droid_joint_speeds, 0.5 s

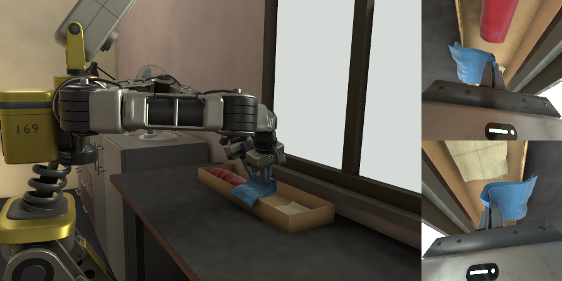R joints 88 22 -99 74 -89 57 130, 576 -44 97, 24 31 -92, -94 -15 -30, 3. L joints 95 19 -110 78 -90 52 153, 568 27 97, 31 -24 -92, 95 7 30, 4. Torso joints 376. Base. Camera 24 -946 414, 37 91 -18, 93 -37 1

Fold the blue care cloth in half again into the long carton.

[-0.23, -0.30, 0.04, -0.66, 0.02, -0.18, -0.39, 0.95, -0.27, -0.18, 0.02, -0.56, 0.01, -0.17, -0.37, 0.95, 0.000, 0.000, 0.000, 0.000]
